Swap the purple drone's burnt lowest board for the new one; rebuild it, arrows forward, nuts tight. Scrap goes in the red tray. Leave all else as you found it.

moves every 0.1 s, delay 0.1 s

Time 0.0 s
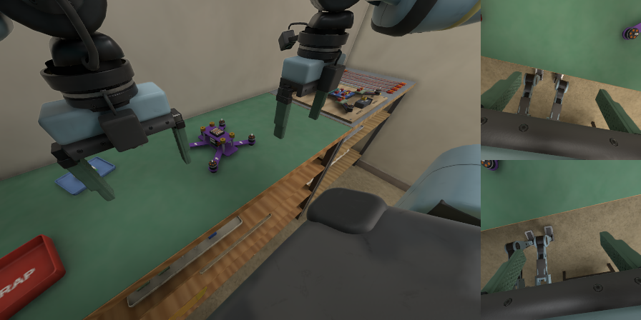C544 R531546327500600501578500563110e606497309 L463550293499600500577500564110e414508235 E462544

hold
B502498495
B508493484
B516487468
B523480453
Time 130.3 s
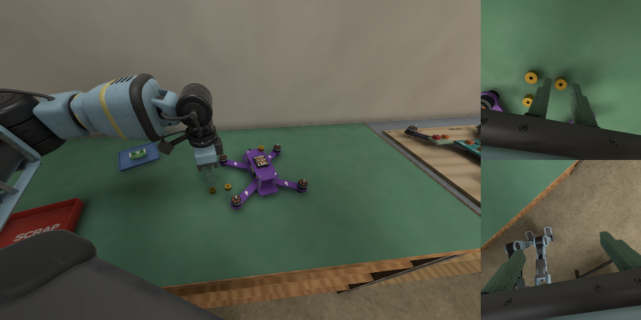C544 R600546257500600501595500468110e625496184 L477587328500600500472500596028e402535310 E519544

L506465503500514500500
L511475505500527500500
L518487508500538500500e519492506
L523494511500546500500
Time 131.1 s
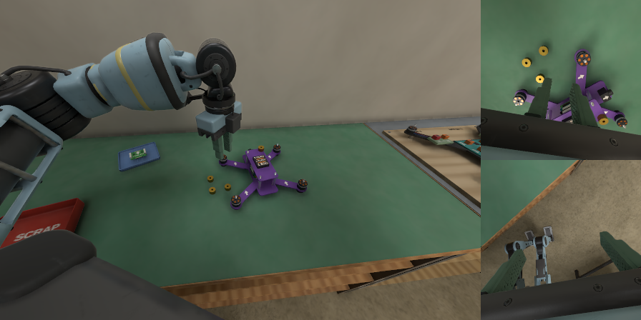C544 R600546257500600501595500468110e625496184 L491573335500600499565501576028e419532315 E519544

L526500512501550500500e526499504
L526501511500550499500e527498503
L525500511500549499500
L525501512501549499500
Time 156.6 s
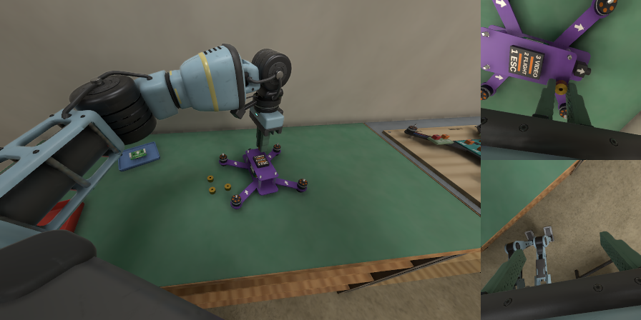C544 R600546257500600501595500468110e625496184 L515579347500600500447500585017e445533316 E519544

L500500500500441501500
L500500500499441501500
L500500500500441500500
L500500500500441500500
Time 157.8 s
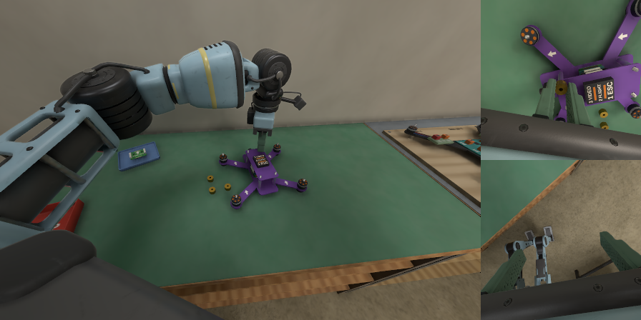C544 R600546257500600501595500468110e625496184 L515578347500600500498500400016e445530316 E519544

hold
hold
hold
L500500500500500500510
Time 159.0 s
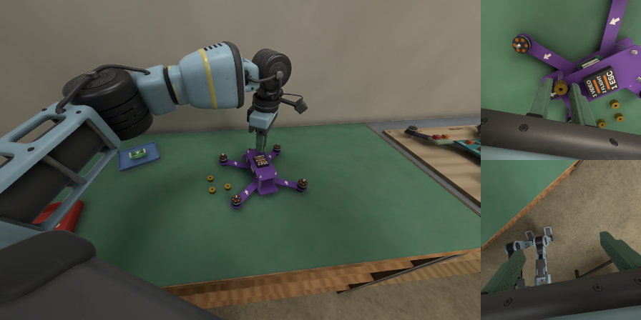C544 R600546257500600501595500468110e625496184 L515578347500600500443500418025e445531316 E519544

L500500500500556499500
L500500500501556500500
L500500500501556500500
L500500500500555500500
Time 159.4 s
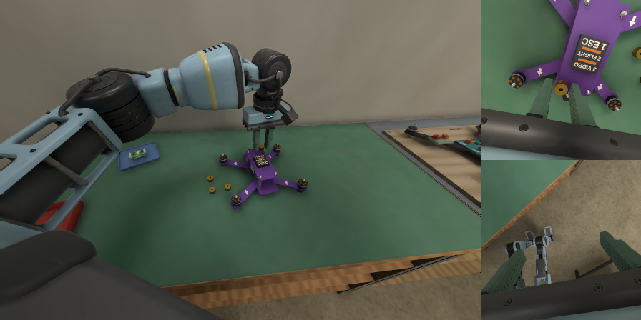C544 R600546257500600501595500468110e625496184 L515578347500600500401500487025e445532316 E519544

L500500500500555499500
L500500500500555499500e499500500
L500500500500556499500
L500500500500556500500
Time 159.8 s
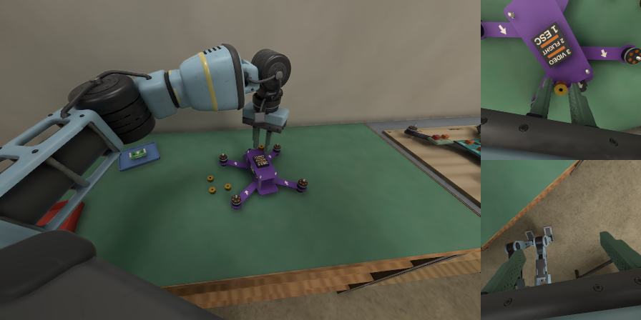C544 R600546257500600501595500468110e625496184 L515579347500600500423500564025e445533316 E519544

L500501500501555500500
L500500500501555499500
L500500500500556499500
L500500500500555500500
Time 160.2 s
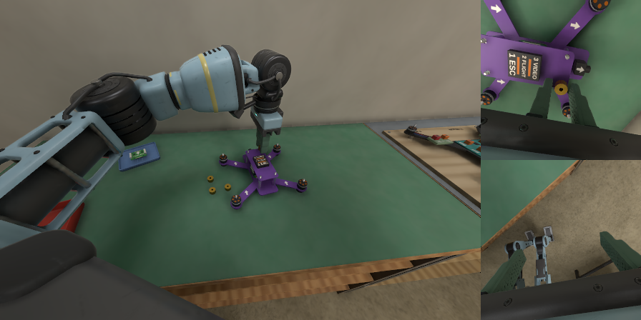C544 R600546257500600501595500468110e625496184 L515579347500600500495500600025e445534317 E519544

L500500500500556500500
L500500500500556500500
L500500500500555499500
L500500500500556499500
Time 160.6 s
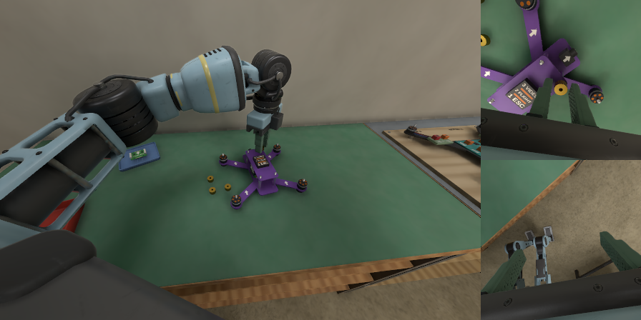C544 R600546257500600501595500468110e625496184 L515579347500600500570500571025e446535317 E519544

L499500500500556500500
L500500500501556500500e500498500
L500500500500555499500
L500499500500555500500
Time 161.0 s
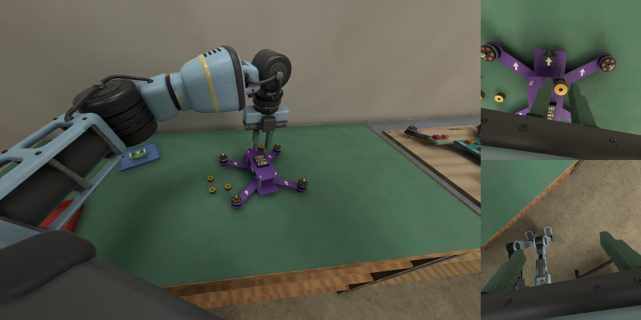C544 R600546257500600501595500468110e625496184 L515578347500600500600500496025e445535317 E519544

L500499500500556500500
L500500500500543500500
L500500500500521500500
L500500500
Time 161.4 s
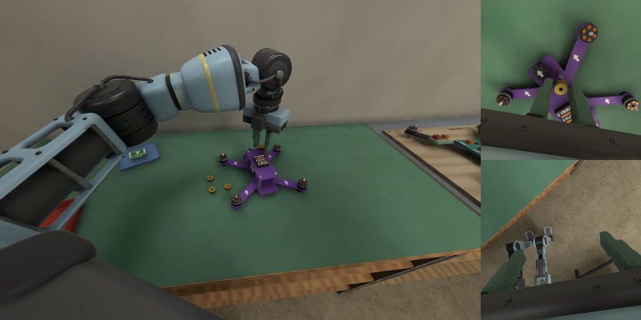C544 R600545257500600501595500468110e625496184 L515578347499600500580500441025e446535317 E519544

hold
hold
L500500500500500500488
hold
hold
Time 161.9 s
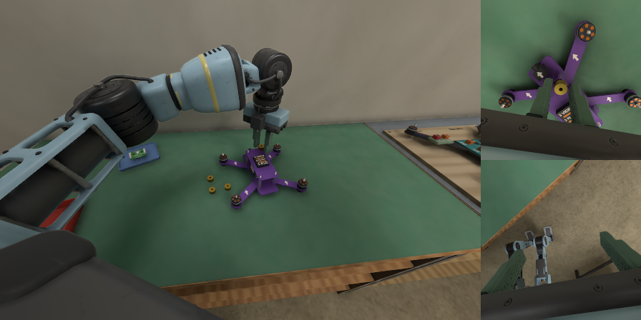C544 R600545257500600501595500468110e625496184 L515578347499600500580500440017e446535317 E519544

hold
L500500500500487500500
L500500500500465500495
L500500500500450500500
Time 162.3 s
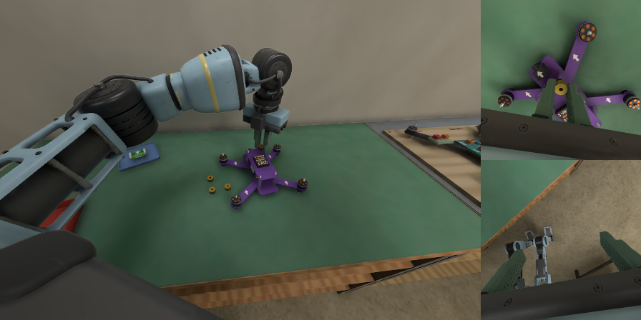C544 R600545257500600501595500468110e625496184 L515578347500600500588500452017e446535317 E519544

L500500500500446500500
L500500500500445500500e499497500
L500500500500445501500
L500500500500444501500
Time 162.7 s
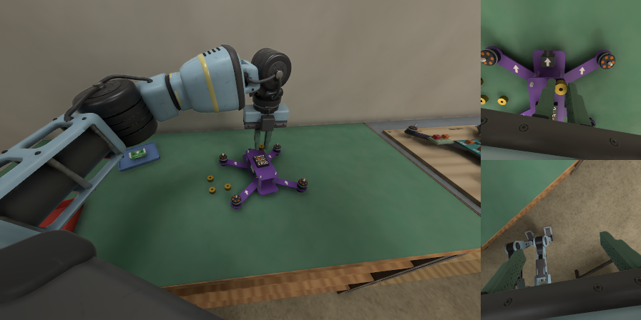C544 R600545257500600501595500468110e625496184 L515578347500600500595500530017e445534317 E519544

L500500500499444500500
L500500500499444500500
L500501500500444501500
L500501500500444501500
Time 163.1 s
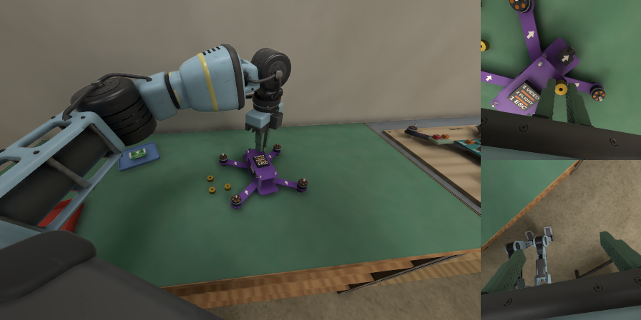C544 R600545257500600501595500468110e625496184 L515578347500600500541500591017e445534317 E519544

L500501500499445500500
L500501500499445500500e500497500
L500501500499444501500
L500501500499444501500
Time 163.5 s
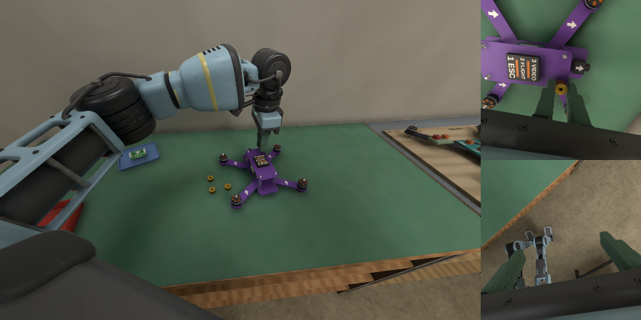C544 R600546257500600501595500468110e625496184 L515578347500600500461500592017e445533316 E519544

L500501500500445500500
L500501500500445500500
L500501500500444501500
L500501500499444501500
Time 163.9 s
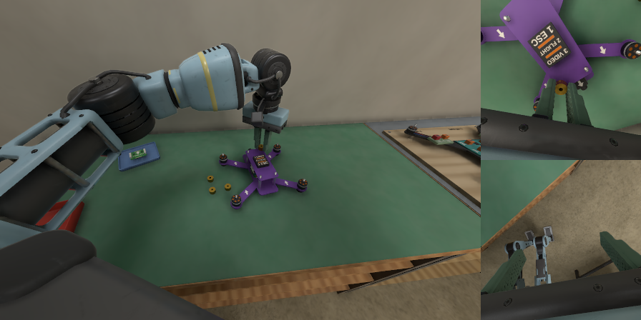C544 R600546257500600501595500468110e625496184 L515578347500600500406500534017e445533316 E519544

L500501500499444500500e500496500
L500501500500445501500
L500501500500445501500
L500501500500444500500
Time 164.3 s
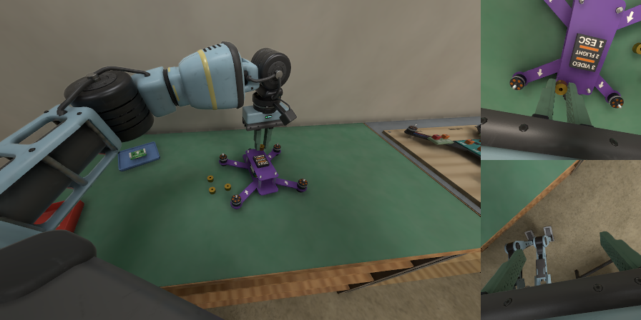C544 R600546257500600501595500468110e625496184 L515578347500600500411500454017e445531316 E519544

L500501500500444500500
L500501500499445501500
L500501500499444501500
L500501500500457500500
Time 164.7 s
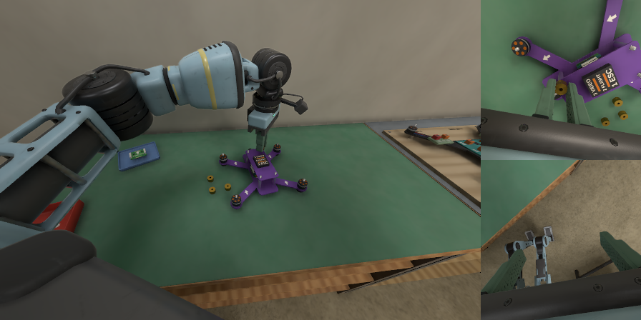C544 R600546257500600501595500468110e625496184 L515578347500600500475500403017e445530316 E519544

L500501500500479500500
hold
hold
L500499500
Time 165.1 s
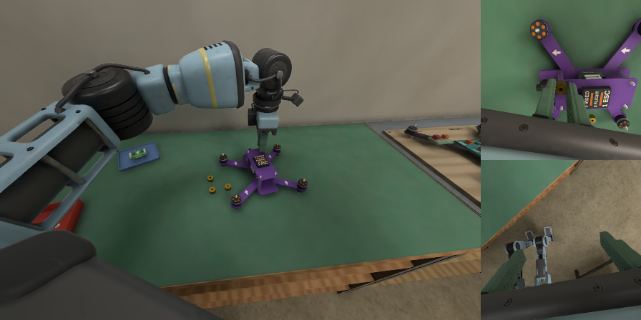C544 R600546257500600501595500468110e625496184 L515578347500600500504500400017e445530316 E519544

L500497500
hold
hold
hold
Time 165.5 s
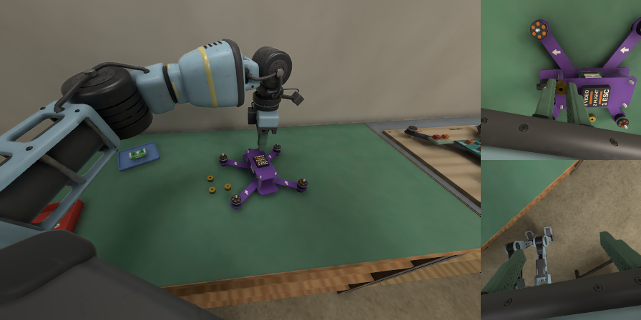C544 R600546257500600501595500468110e625496184 L515578347500600500504500400017e445530316 E519544

L499492499500506500500
L496485498500513500500
L489486494500527500500
L482492491500540500500
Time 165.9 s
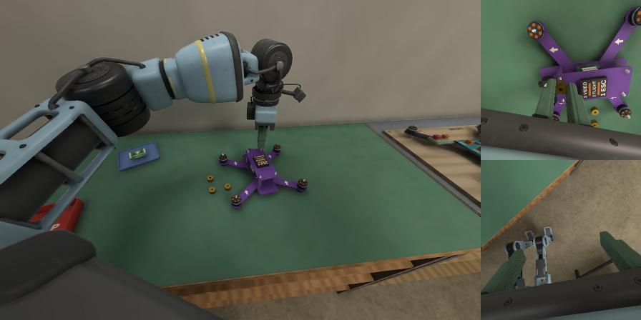C544 R600546257500600501595500468110e625496184 L513573346500600500482500402017e443528316 E519544

L479495489500547499500e475497501
L477497488500548499500
L477499487500548500500
L478500487500548500500
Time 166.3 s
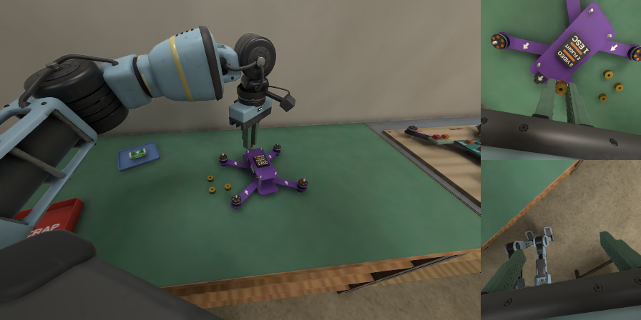C544 R600545257500600501595500468110e625496184 L504572340500600500423501437017e431528316 E519544

L478500488500549500500
L478500488500548500500
L478502488500548500500
L478503488500548500500
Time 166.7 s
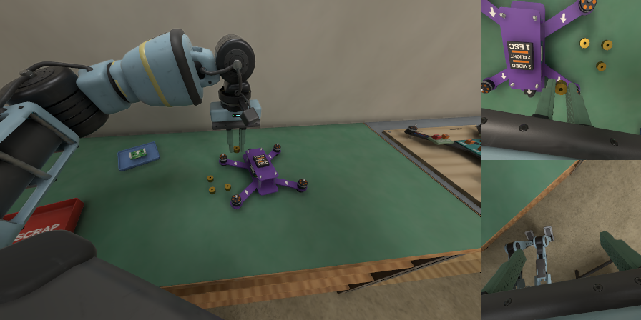C544 R600545257500600501595500468110e625496184 L494572335500600500400500504017e421531315 E519544

L480507489500546500500e478505496
L484513491500541500500
L491524495500525500500
L497533498500509500500
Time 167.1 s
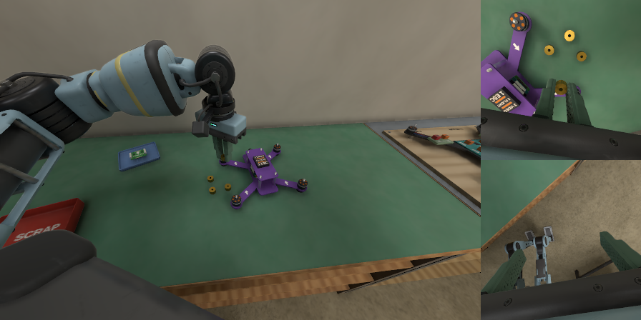C544 R600546257500600501595500468110e625496184 L488578331500600500418500557017e413535314 E519544

L500535500
L500531500
L500522500
L500514500
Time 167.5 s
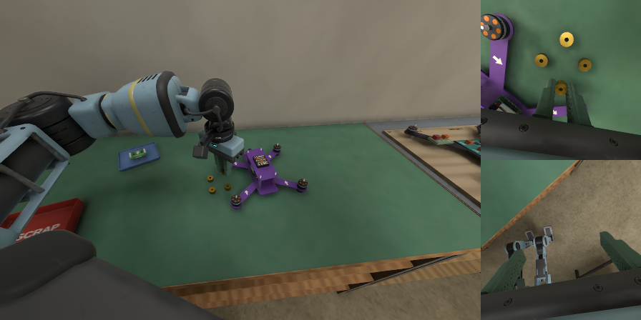C544 R600546257500600501595500468110e625496184 L487591331500600500418500558017e413541314 E519544

L500507500
hold
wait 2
L500501500
L500502500
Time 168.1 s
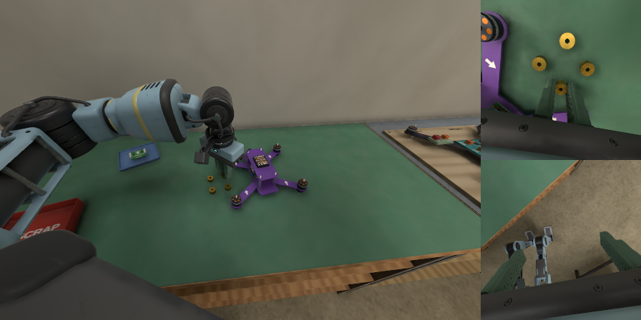C544 R600546257500600501595500468110e625496184 L487593331500600500418500558017e412542314 E519544

L500503500
L500504500
L500504500
L500500500
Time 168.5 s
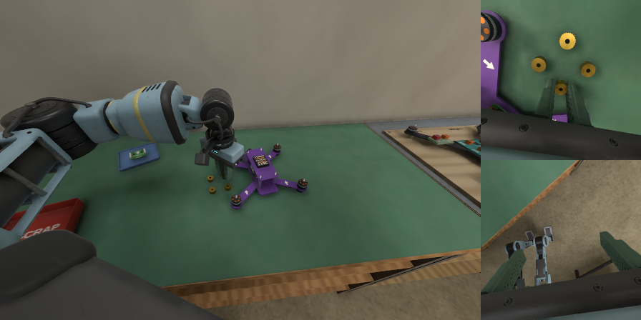C544 R600546257500600501595500468110e625496184 L488594331500600500418500558017e412543314 E519544

hold
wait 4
L500500500500500500511
hold
hold
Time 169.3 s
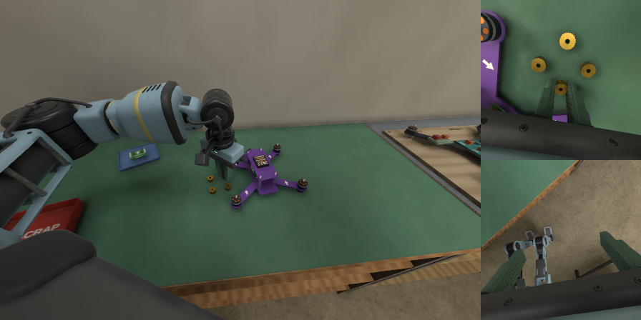C544 R600546257500600501595500468110e625496184 L487594331500600500418500558028e412543314 E519544

hold
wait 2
L500489500500500500521
L500476500
L500466500
